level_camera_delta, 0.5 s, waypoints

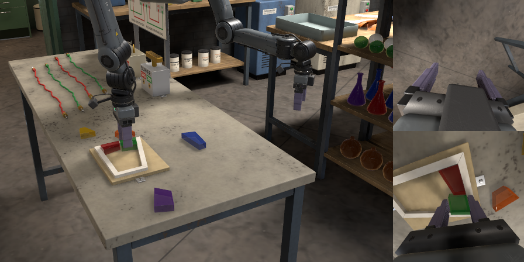R -230 634 1278, 0 100 -1, -37 0 93, 46. L 401 664 1658, 0 100 0, -36 0 -93, 94. Base. Camera 674, 0 43 90, 100 1 0

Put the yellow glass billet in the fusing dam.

R501497500500500500515 L500500500 B500500500
